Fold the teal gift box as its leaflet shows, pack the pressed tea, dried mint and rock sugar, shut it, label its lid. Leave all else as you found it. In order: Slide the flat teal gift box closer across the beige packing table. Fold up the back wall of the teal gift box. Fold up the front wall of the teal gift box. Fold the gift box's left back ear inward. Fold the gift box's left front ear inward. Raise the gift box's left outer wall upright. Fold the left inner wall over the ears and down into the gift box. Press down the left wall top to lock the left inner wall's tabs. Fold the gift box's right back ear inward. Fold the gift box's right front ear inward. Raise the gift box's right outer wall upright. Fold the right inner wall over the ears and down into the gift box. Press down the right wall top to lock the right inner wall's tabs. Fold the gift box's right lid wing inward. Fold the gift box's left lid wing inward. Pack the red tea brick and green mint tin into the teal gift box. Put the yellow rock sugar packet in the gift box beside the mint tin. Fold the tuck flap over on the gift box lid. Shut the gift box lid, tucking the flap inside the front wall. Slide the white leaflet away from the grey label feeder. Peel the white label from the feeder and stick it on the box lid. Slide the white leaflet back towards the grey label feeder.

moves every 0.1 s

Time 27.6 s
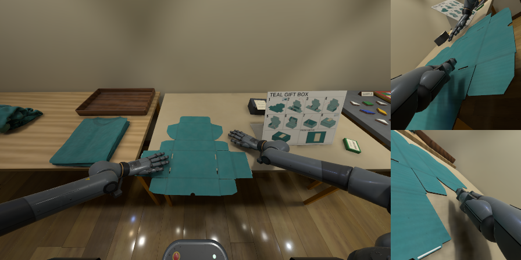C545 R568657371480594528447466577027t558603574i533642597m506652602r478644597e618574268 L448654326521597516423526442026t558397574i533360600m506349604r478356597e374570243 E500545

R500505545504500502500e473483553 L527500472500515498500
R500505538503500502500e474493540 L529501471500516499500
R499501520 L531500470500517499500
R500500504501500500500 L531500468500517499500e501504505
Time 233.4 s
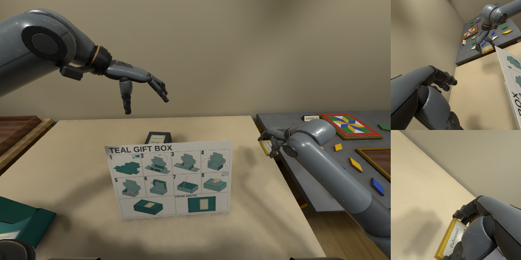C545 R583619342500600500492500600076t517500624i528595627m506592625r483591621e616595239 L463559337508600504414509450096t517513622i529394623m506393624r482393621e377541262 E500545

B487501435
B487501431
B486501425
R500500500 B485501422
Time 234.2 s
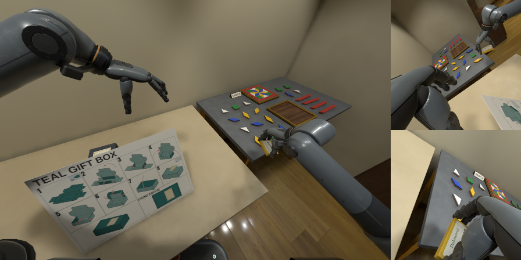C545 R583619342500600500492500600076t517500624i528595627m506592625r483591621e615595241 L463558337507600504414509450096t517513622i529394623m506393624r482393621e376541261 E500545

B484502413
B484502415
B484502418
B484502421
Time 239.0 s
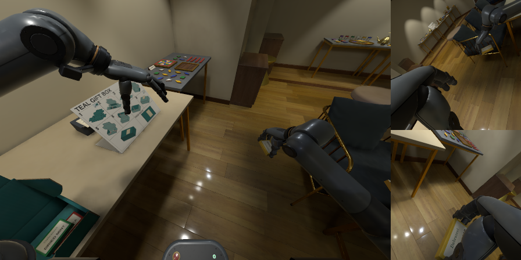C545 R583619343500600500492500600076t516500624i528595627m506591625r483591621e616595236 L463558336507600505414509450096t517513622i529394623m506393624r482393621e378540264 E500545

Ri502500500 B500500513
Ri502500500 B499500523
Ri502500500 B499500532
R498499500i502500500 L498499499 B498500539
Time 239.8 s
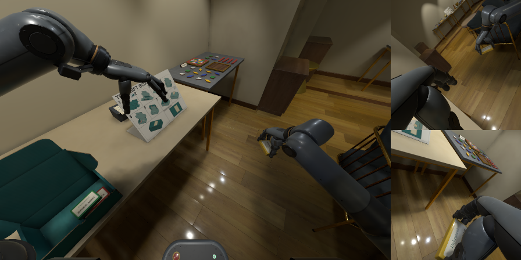C545 R582619343500600500492500600076t516500624i528595627m506591625r483591621e616595234 L463558336507600504414509450096t517513622i529394623m506393624r482393621e379540266 E500545

Rt500511501i502500500 B497499570
Ri502500500 L499500499 B497499575
Ri502500500 B496499579
Ri502500500r500497500 B496499581
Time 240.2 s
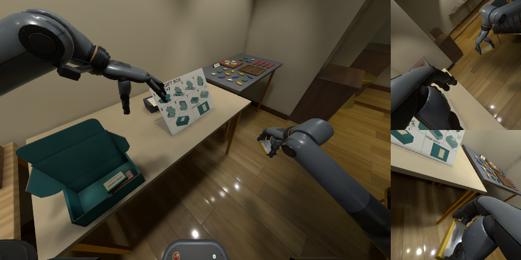C545 R582619343500600500492500600076t517500624i528595627m506592625r483591621e616595233 L462559336507600504414509450096t517513622i529394623m506393624r482393621e379540267 E500545

Ri502500500r500497500 B496499583
Ri502500500r500497500 B497499584
Ri502500500 B497499585
R500500500500499500500i502500500 B497499585
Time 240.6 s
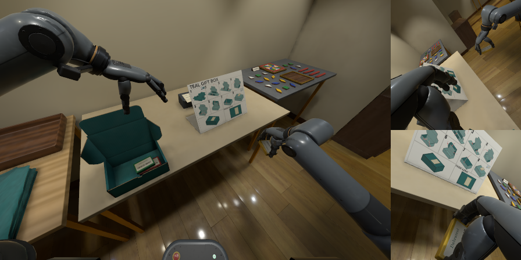C545 R582619343500600500492500600076t517500624i528595627m506591625r483591621e616595233 L462559336507600504414509450096t517513622i529394623m506393624r482393621e379540267 E500545

Ri502500500 B496499582
Ri502500500 B496499580
R500499499i502500500 B497499577
Ri502500500 B497499572
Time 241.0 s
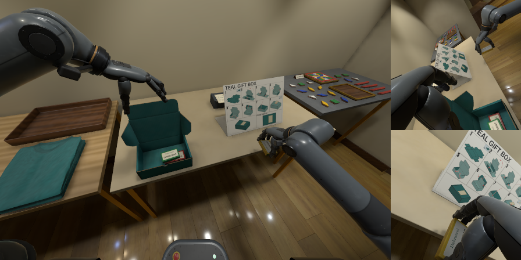C545 R582619343500600500491500600076t517500624i528595627m506591625r483591621e617595234 L462558336508600504414509450096t517513622i529394623m506393624r482393621e379540267 E500545

Ri502500500 B497499568
Ri502500500 B498499562
Ri502500500 B498499557
Ri502500500m499493500 B498499550
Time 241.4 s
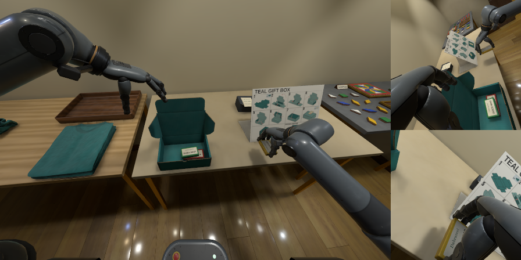C545 R582619343500600500491500600076t517500624i528595627m506591625r483591621e616595235 L462559336508600504414509450096t517513622i529394623m506393624r482393621e378540266 E500545

R501500500i502500500m499493500 L501500500 B499499543
Ri502500500m499493500 B499499535
Ri502500500 B499499528
R501500499i502500500 B499499520
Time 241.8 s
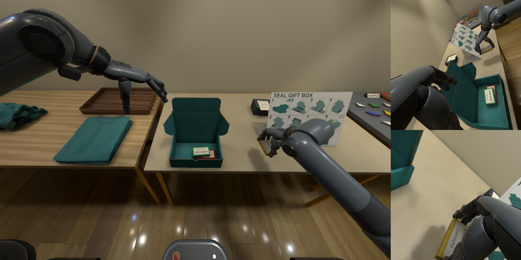C545 R582619343500600500491500600076t517500624i528595627m506591625r483591621e616595236 L463559336508600504414509450096t517513622i529394623m506393624r482393621e378540264 E500545

R501499499500501500500i502500500 L501499500 B500499511
R501499499i502500500
Ri502500500
Ri502500500
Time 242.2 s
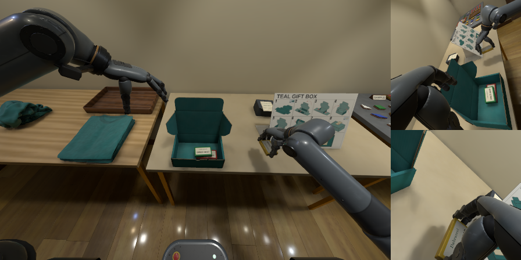C545 R583619342500600500492500600076t517500624i528595627m506591625r483591621e616595236 L463558336508600504414509450096t517513622i529394623m506393624r482393621e378540264 E500545

R500500500i502500500
Ri502500500
Ri502500500
Ri502500500
Ri502500500
Ri502500500
Ri502500500
Ri502500500 B500500500
Ri502500500
Rt499511501i502500500
Ri502500500
Ri502500500
Ri502500500
Ri502500500
Ri502500500
Ri502500500
Ri502500500
Ri502500500
Ri502500500
Ri502500500
Ri502500500
Ri502500500
Ri502500500
Ri502500500
Ri502500500
Ri502500500
Ri502500500
Ri502500500
Ri502500500
Ri502500500
Ri502500500
Ri502500500r500497500
Ri502500500r500497500
Ri502500500r500497500
Ri502500500
Ri502500500
Ri502500500
Rt500511501i502500500
Ri502500499m499493499
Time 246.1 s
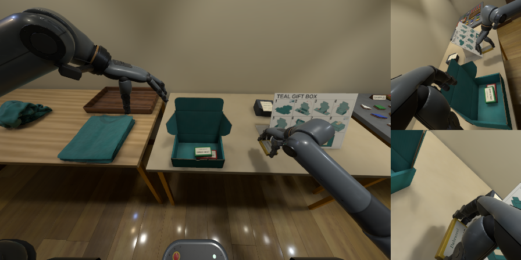C545 R583619343500600500492500600076t516500624i528595627m506591625r483591621e616595237 L463558336507600504414509450096t517513622i529394623m506393624r482393621e378540264 E500545

Ri502500499m499493499
Ri502501499m499494499
Ri502502499m499494500r500497500
Ri502502499m499494500
Ri502502499m499494500
Ri502502500m499494500
Ri502502499m499494499r500497501
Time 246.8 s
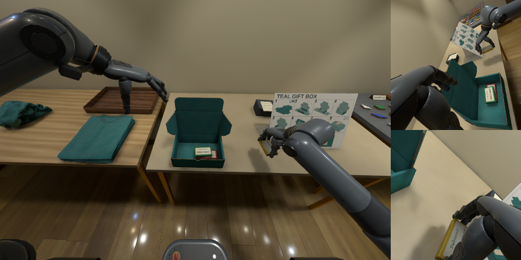C545 R583619343500600500492500600076t516500624i528595627m506591625r483591621e616595237 L463558336507600504414509450096t517513622i529394623m506393624r482393621e378540264 E500545

Ri502501499m499494499r500497501
Rt500511501i500498500r500497500
Rm499494500r500498500
hold
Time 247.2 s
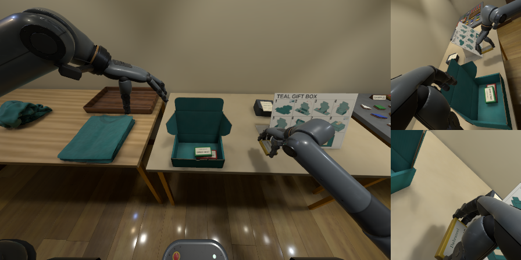C545 R583619343500600500492500600076t517501624i528594626m506592625r483592621e616595237 L463558336507600504414509450096t517513622i529394623m506393624r482393621e378540264 E500545

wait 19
Rt499510500
hold
hold
hold
hold
R487501495500492500500
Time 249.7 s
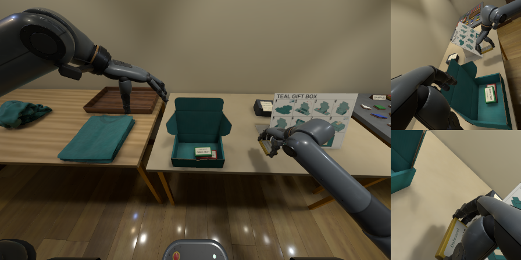C545 R582619342500600500491500600076t517501624i528594626m506592625r483592621e616595237 L463558336507600504414509450096t517513622i529394623m506393624r482393621e378540264 E500545

R474502490500485500500
R469502488500482500500
R469502488500481500500
R469502488500481500500
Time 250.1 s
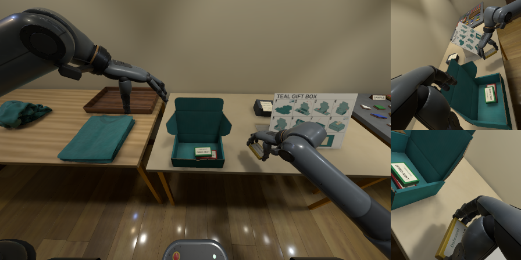C545 R569620337500600500464500593076t517501624i528594626m506592625r483592621e617594236 L463558336507600504414509450096t517513622i529394623m506393624r482393621e378540264 E500545

R469502489500482501500
R465502491500485501500
R461501494500488500500
R455500498
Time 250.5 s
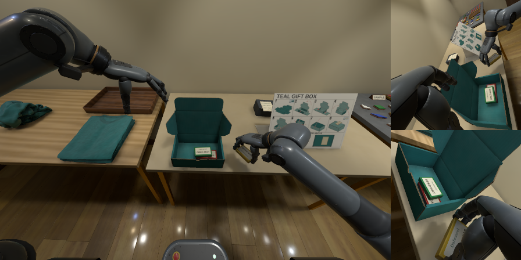C545 R555621334500600500447500585076t517501624i528594626m506592625r483592621e616594241 L463558336507600504414509450096t517513622i529394623m506393624r482393621e378540264 E500545

R451499502
R448499504500501501500
R447500506500503501500
R448500510500507501500
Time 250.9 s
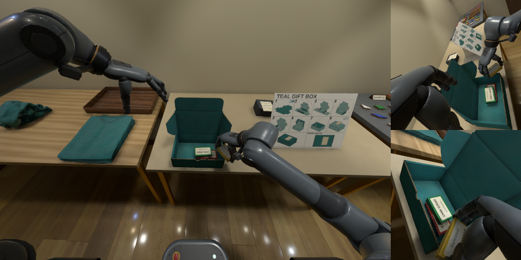C545 R534621336500600500447500585076t517501624i528594626m506592625r483592621e608600255 L463558336507600504414509450096t517513622i529394623m506393624r482393621e378540264 E500545

R448499513501510500500
R449500515501511500500
R449500516501511501500
R449500516500511501500
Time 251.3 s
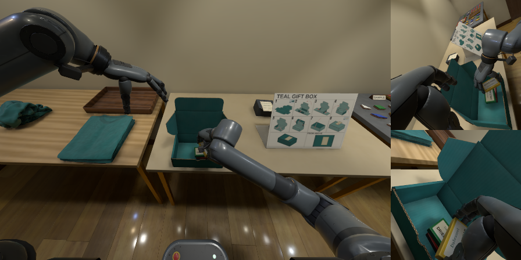C545 R512621342500600500461500592076t517501624i528594626m506592625r483592621e591606272 L463558336507600504414509450096t517513622i529394623m506393624r482393621e378540264 E500545

R450500517500512500500
R452502520501513500500
R456507522501513500500t498511501i500498500m499492500
R472520516501509500500
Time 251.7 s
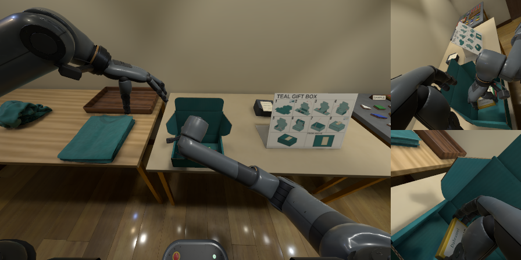C545 R489624352501600500481500598075t516501624i528594626m506592625r483592621e570607284 L463558336507600504414509450096t517513622i529394623m506393624r482393621e378540264 E500545

R488533508
R498541502
R501541500500500501500
R501531500
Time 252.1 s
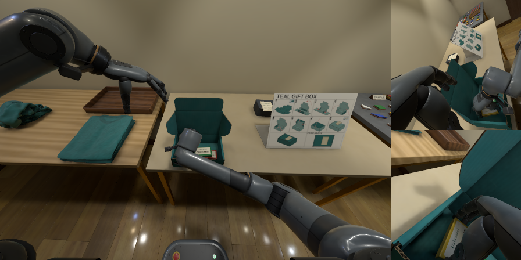C545 R488640353500600500482500598075t515500624i528593626m506592625r483592621e567610282 L463558336507600504414509450096t517513622i529394623m506393624r482393621e377540264 E500545

R500518500t501511500m499493499
R500508500
R501505500t501508501m499495500r500498500
Rt499503501i500499500m500498500r500499500
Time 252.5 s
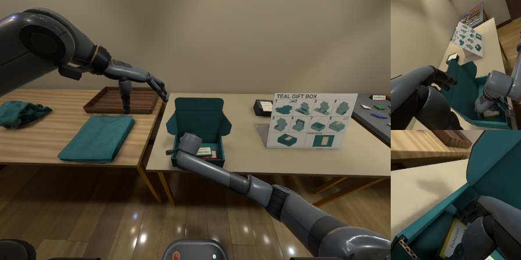C545 R488644353500600500482500598076t516500624i528593626m506592625r483592621e568611280 L463558336507600504414509450096t517513622i529394623m506393624r482393621e378540264 E500545

R500501500t499500500i500501500m500501500r500501500
Rt499499500i500502500m500501500r500502500
R500500499t499499500i500503500m500502500r500502500
Rt500498500i500503500m500502500r500503500
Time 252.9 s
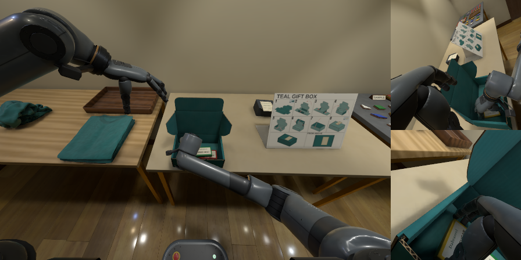C545 R488644353500600500482500598080t515498624i528596626m506594625r483594621e568611280 L463558336507600504414509450096t517513622i529394623m506393624r482393621e378540264 E500545

Rt500497500m500503500r500503500
Rm500505500r500505500
Rt501497500i500501499m500505500r500504500
Ri500501499r500503500
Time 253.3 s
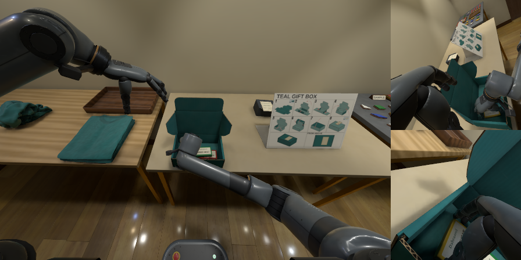C545 R488644353500600500482500598087t516494624i528596626m506599625r483599622e568611280 L463558336507600504414509450096t517513622i529394623m506393624r482393621e378540264 E500545

Ri500502499
R500500500
hold
hold
Ri501505498
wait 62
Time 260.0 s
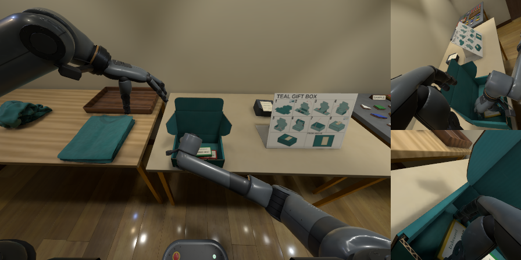C545 R488644353500600500482500598088t516494624i528596626m506600625r483600622e568611280 L463558336507600504414509450096t517513622i529394623m506393624r482393621e378540264 E500545

R500490500t501499500m500501500r500501499
R500478500
R501464500r500501500e501491511
R504455498500499500500t500503500m500498499r500497500
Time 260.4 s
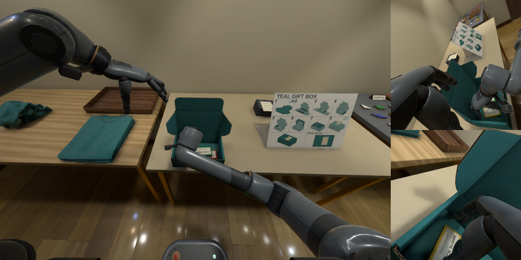C545 R488633353500600500482500598089t517493624i528596626m506601625r483601621e568609282 L463558336508600504414509450096t517513622i529394623m506393624r482393621e378540264 E500545

R516460491500494500500t500509500i500498498m500492499r501491500
R530471484500489500500t500512500i500495498m500488500r501488500
R542483480500486500500m500494500r500495500
R548490480499485500500t500503499i500499499m500495500r500496500 L505501500
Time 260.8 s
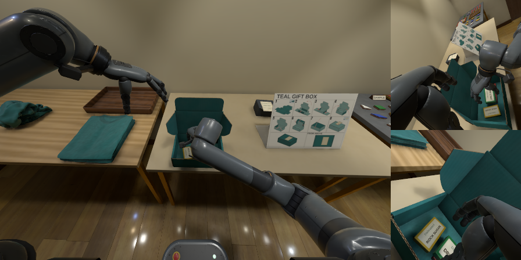C545 R499622347500600501469499595070t517504624i528591625m506591624r484590621e579608279 L463558336508600504414509450096t517513622i529394623m506393624r482393621e378540264 E500545

R551495482499486499500i500499500m500499500 L520508504502499496500
R551499484499487499500t500504500i500496500m500497500 L537516509505498492500
R552501485499488500500t500501500i500497500m500499500 L546521511506498491500
R552501486499488500500i500498500 L549522511506499491500
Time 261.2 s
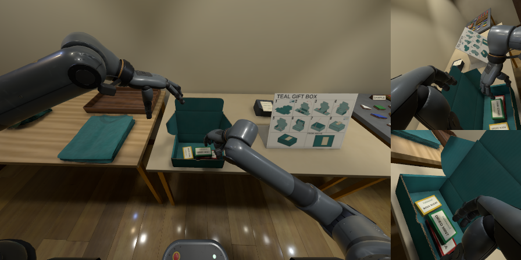C545 R523621339500600500449500586065t517506623i527588625m506588624r484589621e599605265 L479565340518598511416521449096t517513622i529394623m506393624r482393621e380546270 E500545

R552499489500488500500 L549521511507499490500
R552497492500487500500 L548521510507498490500
R551496494499487500500 L545520510507497491500
R550495496500488500500 L541519509507496491500
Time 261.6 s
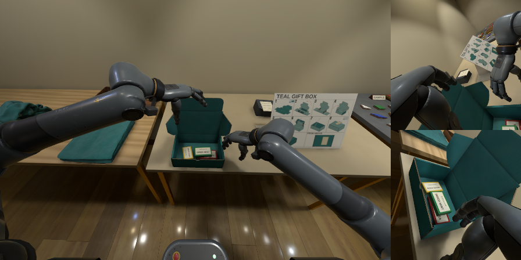C545 R546619336499600501434499575066t517506623i527588625m506588624r484589621e614595250 L499574345530593520422536449096t517513622i529394623m506393624r482393621e386558282 E500545

R546493499502489503500 L531516508507493492500
R539491501504489506500 L520512507508490493500
R531489502506490509500 L509507505509487494500
R526488504508490511500 L502505504509485495500
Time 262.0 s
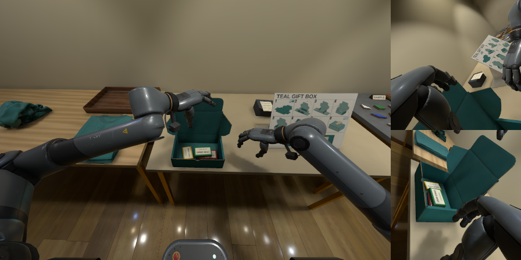C545 R561615336488599508424486563066t517506623i527588625m506588624r484588621e619590239 L506578348534587536435549443096t517513622i529394623m506393624r482393621e393572285 E500545

R525487505509491512500 L499503504509484495500
R525487505509491513500 L498503505509484495500
R525488505509491513500 L499503505509484496500
R523488505509492512500 L499503505509484496500
